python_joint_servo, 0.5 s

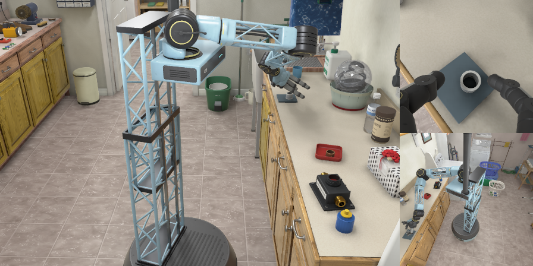R joints -20 96 61 101 26 -53 1, 399 734 77, 32 62 -72, 89 -45 2, 64, tips 0 -45 176, 30 124 157, 0 43 178, -30 124 157. Torso joints 841. Base. Camera 677 -1508 962, -30 83 -47, 94 33 -2
arm.servo_j([-0.353, 1.677, 1.064, 1.756, 0.450, -0.917, 0.015])
arm.gripper.move(0.064)
arm.move_thumb(0.000, -0.045, 0.176)
arm.move_index(0.030, 0.124, 0.157)
arm.move_middle(0.000, 0.043, 0.178)
arm.move_ring(-0.030, 0.124, 0.157)
torso.move(0.841)
base.move(0.000, 0.000, 0.000)

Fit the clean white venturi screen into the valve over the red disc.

arm.servo_j([-0.351, 1.687, 1.056, 1.734, 0.440, -0.896, 0.013])
arm.gripper.move(0.056)
arm.move_thumb(0.000, -0.040, 0.176)
arm.move_middle(0.000, 0.038, 0.178)
arm.move_ring(-0.030, 0.124, 0.158)
